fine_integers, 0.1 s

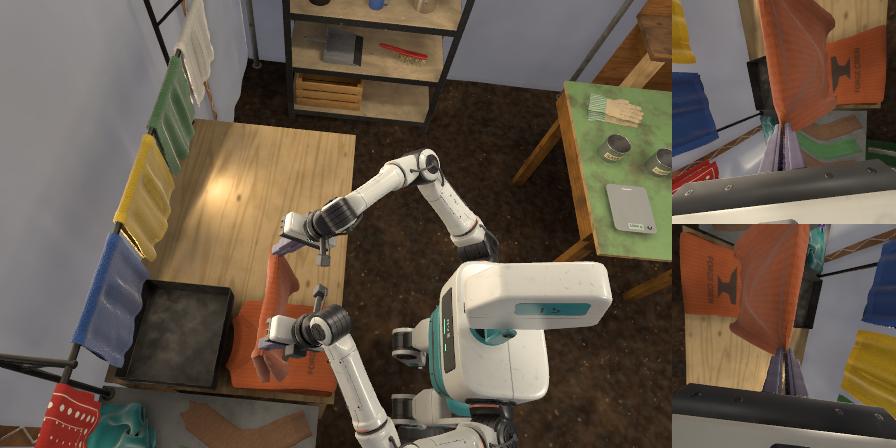R 594 -147 1251, 54 0 -84, 84 0 54, 5. L 593 90 1251, 54 1 -84, -84 0 -54, 5. Base. Camera 475 303 2304, -2 -46 -89, -100 -7 6
59395,-14701,125141,18983,18989,5592,530,59334,8956,125121,-18952,18948,-5462,530,0,0,0

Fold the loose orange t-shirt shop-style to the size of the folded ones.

61527,-14267,125716,18555,18584,6097,414,61483,9383,125679,-18547,18638,-5985,406,0,2,1
